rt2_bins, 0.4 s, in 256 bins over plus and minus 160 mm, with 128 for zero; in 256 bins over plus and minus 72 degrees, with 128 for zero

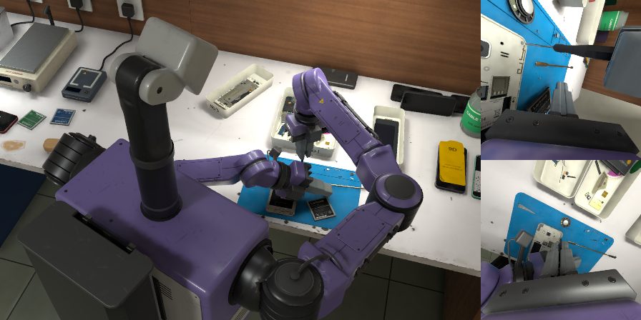R 534 -8 99, 0 0 -100, 84 -54 0, 7. L 512 -94 33, 57 -67 -47, 23 -42 88, 0. Base. Camera -346 -445 1165, 54 39 -75, 58 -81 0

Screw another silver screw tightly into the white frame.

0 129 128 129 128 128 216 255 128 128 128 128 128 128 255 128 128 128
